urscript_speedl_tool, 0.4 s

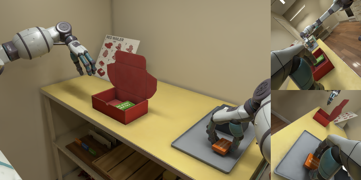R 313 492 662, 4 100 5, -69 0 72, 42, tips 21 23 153, 30 86 155, 6 86 154. L -255 370 1095, 28 95 -9, -65 27 71, 77, tips 22 -9 153, 30 -106 155, 6 -107 154. Base. Camera 1377, 0 40 92, 100 0 0

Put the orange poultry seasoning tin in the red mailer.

speedl(in_tool([-0.005, 0.001, -0.071, 0.00, 0.00, 0.00]), a=5) # right
rq_move(197) # right
set_thumb([0.000, 0.000, 0.000]) # right
set_index([0.000, 0.000, 0.000]) # right
set_middle([0.000, 0.000, 0.000]) # right
speedl(in_tool([0.000, 0.000, 0.000, 0.00, 0.00, 0.00]), a=5) # left
rq_move(90) # left
set_thumb([0.000, 0.000, 0.000]) # left
set_index([0.000, 0.000, 0.000]) # left
set_middle([0.000, 0.000, 0.000]) # left
set_base([0.000, 0.000, 0.000])
